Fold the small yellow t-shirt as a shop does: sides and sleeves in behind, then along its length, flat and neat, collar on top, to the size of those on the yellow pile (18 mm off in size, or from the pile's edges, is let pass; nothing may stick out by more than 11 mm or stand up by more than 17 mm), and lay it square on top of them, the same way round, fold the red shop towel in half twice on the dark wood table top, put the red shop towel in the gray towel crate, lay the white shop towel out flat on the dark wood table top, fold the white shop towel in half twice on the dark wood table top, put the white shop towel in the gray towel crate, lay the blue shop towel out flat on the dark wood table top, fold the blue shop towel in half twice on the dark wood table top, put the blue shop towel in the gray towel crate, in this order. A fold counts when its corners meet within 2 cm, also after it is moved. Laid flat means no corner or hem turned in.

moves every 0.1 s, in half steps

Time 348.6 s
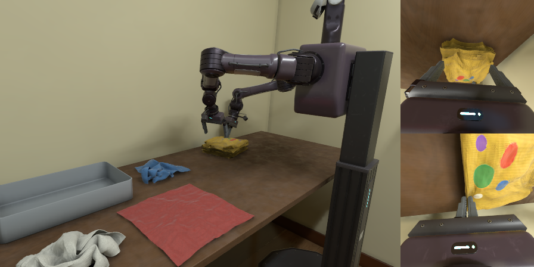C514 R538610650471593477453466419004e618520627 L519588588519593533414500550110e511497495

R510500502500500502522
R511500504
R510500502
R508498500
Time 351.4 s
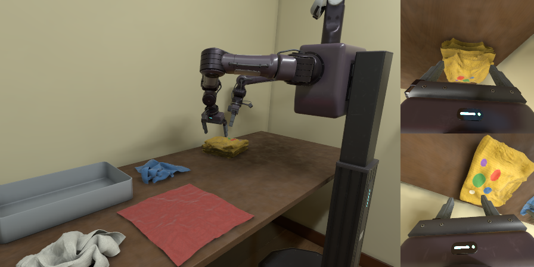C514 R545589651477595479491476403067e629508637 L519588588519593533414500550110e511497495

R512474490507470503508
R512476492508468502500
R512478492510468502508
R510478490509470504500
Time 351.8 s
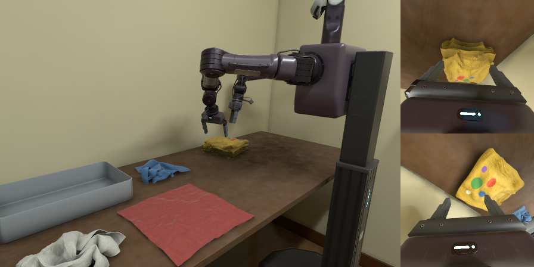C514 R546584650479596480515483403083e630503638 L519588588519593533414500550110e511497495

R512482488510470502508
R512484488510470502500
R512484488509470504507
R512488488509470504500
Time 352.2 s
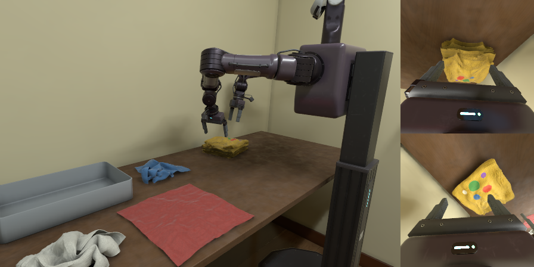C514 R549581647482597483537490408098e632500640 L519588588519593533414500550110e511497495

R512490488510468502508
R511492488510468502500
R511494488507470503504e498486498
R508496489506476503500
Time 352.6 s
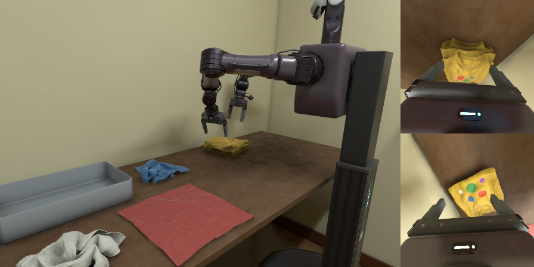C514 R550579645483598485558498419110e634497640 L519588588519593533414500550110e511497495

R508496491506484501500
R505498495504492501500
hold
hold
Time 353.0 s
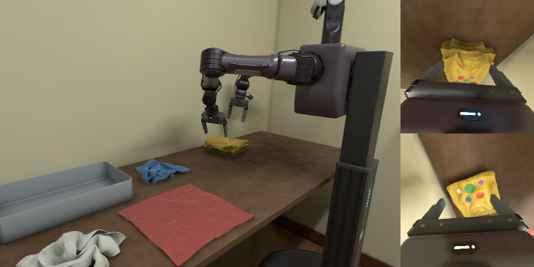C514 R551579644484598487564500423110e634496640 L519588588519593533414500550110e511497495

hold
hold
R502498500
R502498502
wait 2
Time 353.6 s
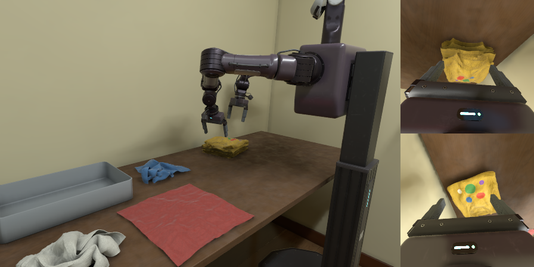C514 R551579645484598487564500423110e634496640 L519588588519593533414500550110e511497495

L507510516
L514522535
L518534554
R502500500 L518542563
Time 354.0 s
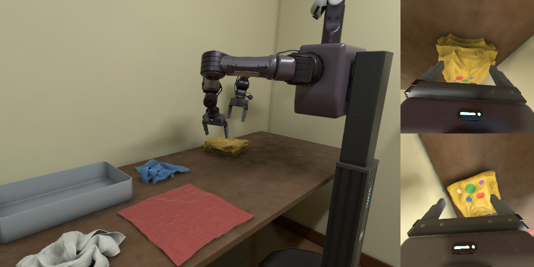C514 R551579644484598487564500423110e634496640 L521593595519593533414500550110e512500503

L518542554
L513538537
L507536518
L504536503
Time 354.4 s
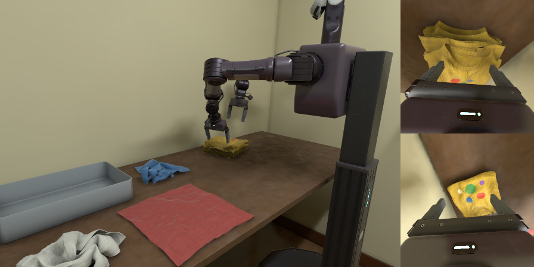C514 R551579645484598486564500423110e634496640 L524602605519593532414500550110e515506513

L500532498
L500528498
L501520496
L501512494e503504505
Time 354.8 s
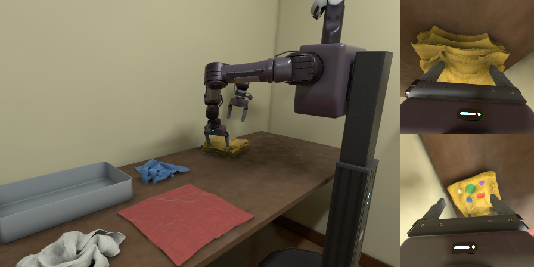C514 R551579645484598487564500423110e634496640 L524608604519593533414500550110e515509514

L502504490e502496502
L503500484
L499500482
L499502482
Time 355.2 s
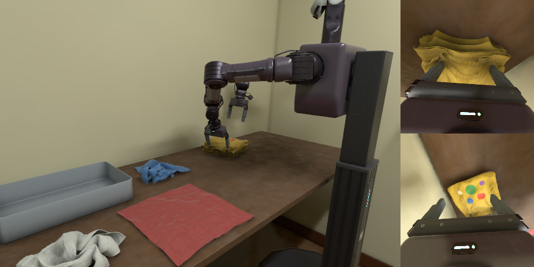C514 R551579645484598486564500423110e634496640 L524609602519593533414500550110e515508512

L501500484
L501498484
L501498484
L503498482
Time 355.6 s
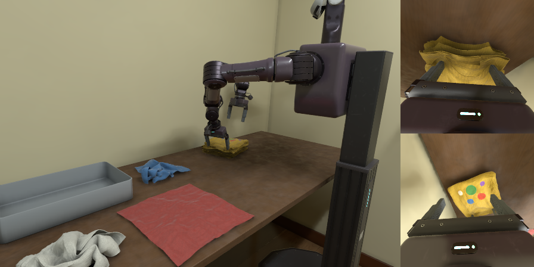C514 R551579645484598486564500423110e634496640 L524609599519593533414500550110e514508509

L503500486
L500500490
L502500492
hold
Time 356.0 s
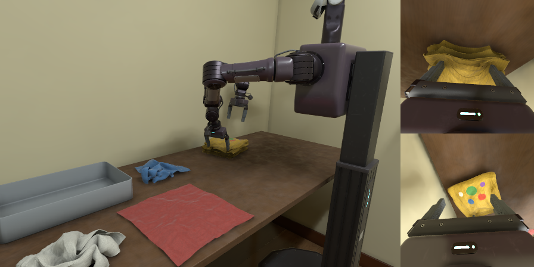C514 R551579645484598487564500423110e634496640 L524609597519593533414500550110e513508507

L502498498
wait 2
L500496498
L500490498
L503482496
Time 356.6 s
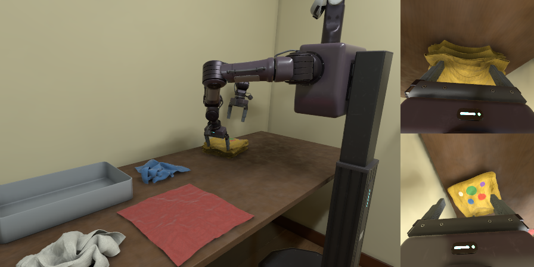C514 R551579645484598487564500423110e634496640 L524608597519593533414500550110e513507507

L503472496
L501464496
L501460496
L501452494
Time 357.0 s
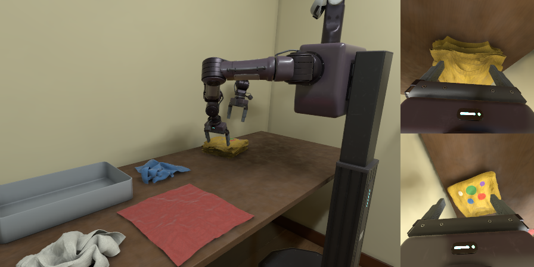C514 R551579645484598487564500423110e634496640 L524601596519593533414500550110e513504505

L498444491
L500450490
L501462494e500478498
L501478496
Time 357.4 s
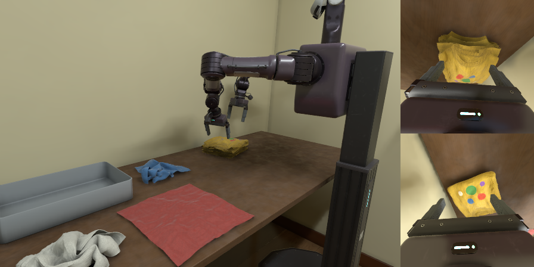C514 R551579645484598487564500423110e634496640 L523591595519593533414500550110e512499501

R502498498
hold
hold
L506510511
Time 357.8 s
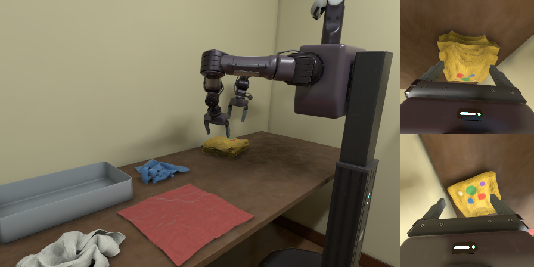C514 R551579645484598487564500423110e634496640 L523590595519593533414500550110e512498501

L510522524
L514534535
L512540541
L512542533
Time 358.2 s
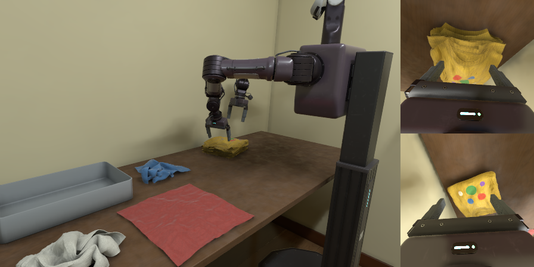C514 R551579645484598487564500423110e634496640 L525598603519593533414500550110e514503510

L508538520
L505532507
L502530500
L502528498
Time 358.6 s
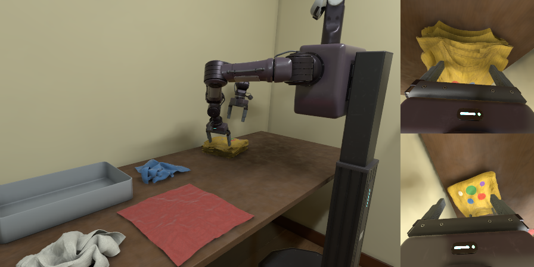C514 R551579645484598487564500423110e634496640 L526606605519593533414500550110e515507514

L502526498
L502518500
L502512498
hold
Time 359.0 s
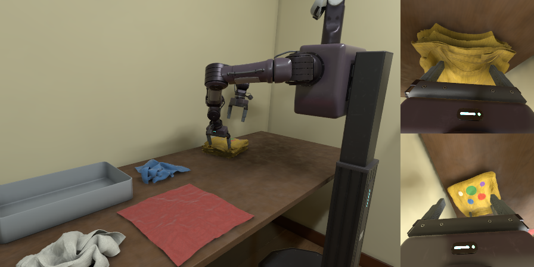C514 R551579645484598487564500423110e634496640 L526609605519592533414500550110e516510515

hold
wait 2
L501502496
L502502492
L500502488
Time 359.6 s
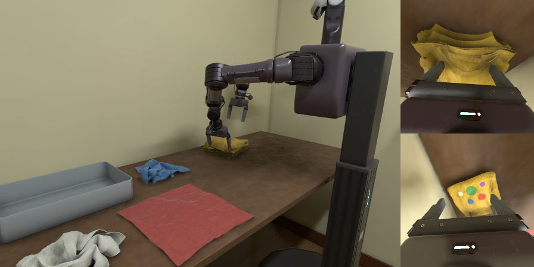C514 R551579645484598486564500423110e634496640 L526609605519592533414500550110e515510515

L499502484
L499502482
L499502482
L499500484
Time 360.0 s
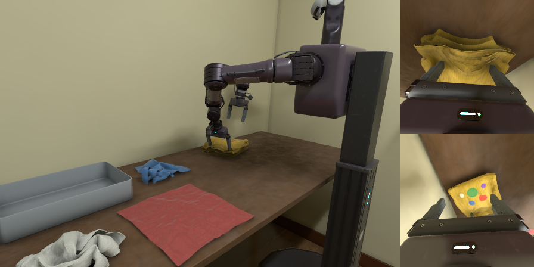C514 R551579645484598486564500423110e634496640 L526610602519592533414500550110e515510512

L499500484e500492500
L499500485e500494500
L500500490
hold
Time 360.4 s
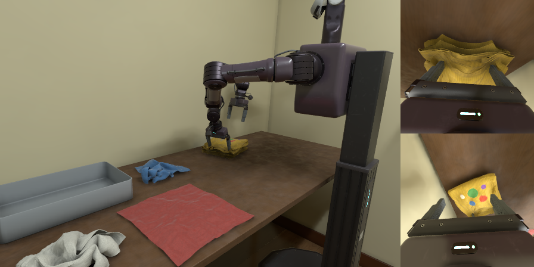C514 R551579645484598487564500423110e634496640 L526610600519592533414500550110e514509510

hold
L501500496
hold
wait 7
R502514492500494500500
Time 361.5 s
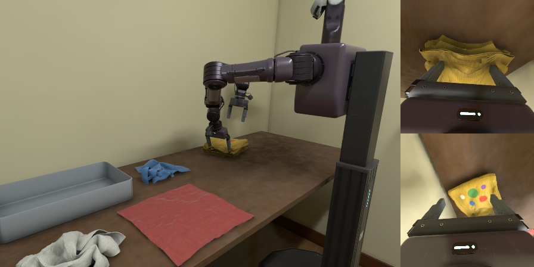C514 R551579645484598487564500423110e634496640 L525610599519593533414500550110e514509510

R498530487500486500500
R497546483500476500500
R496554479500470500500
R496558479500470500500
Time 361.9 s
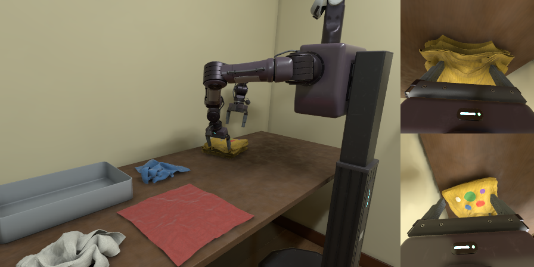C514 R550588642487598484576500435110e630500638 L525610599519593533414500550110e514509510

R496554481500470500500
R499550485502476500500
R498546487502486500500
R498542489500494502500
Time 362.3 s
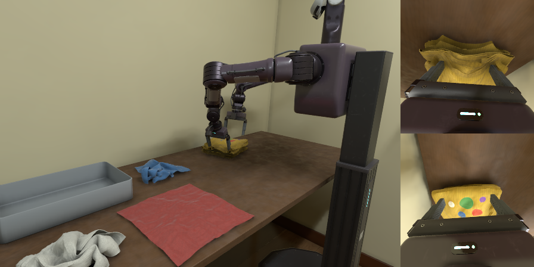C514 R549600639490598482586500449110e625505635 L525610599519593533414500550110e514509510

R498538489
R501534494500500500500
R503528496
R502522498
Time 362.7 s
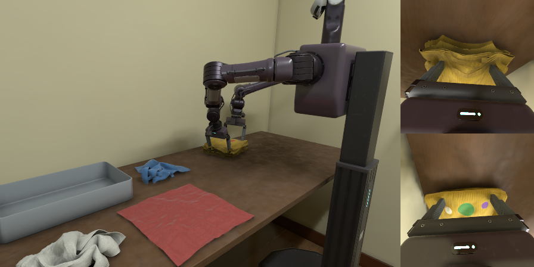C514 R548608637490598481587500450110e623510634 L525610599519593533414500550110e514509510

R502520498
R502514498
R502508498
hold
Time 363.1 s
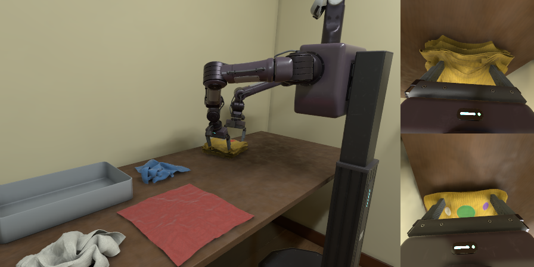C514 R548611637490598481587500450110e622512633 L525610599519593533414500550110e514509510

hold
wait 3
L500496498
L501494496
L500494492
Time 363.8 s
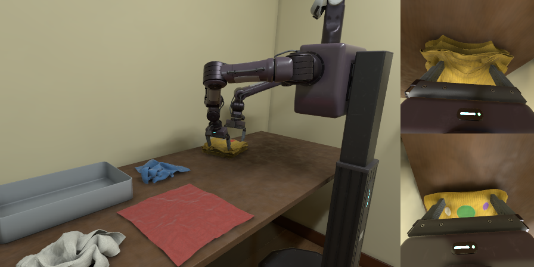C514 R548611637490598481587500450110e622512633 L525609599519593533414500550110e514508510

L498494489
L495494485
L493496482
L492498480
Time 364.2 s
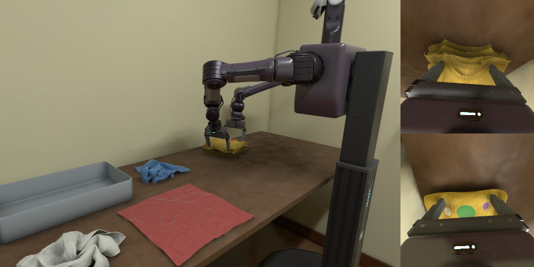C514 R548611637490598481587500450110e622512633 L524609596519593533414500550110e513508507

L492496480
L493494484
L496492489
L498484491
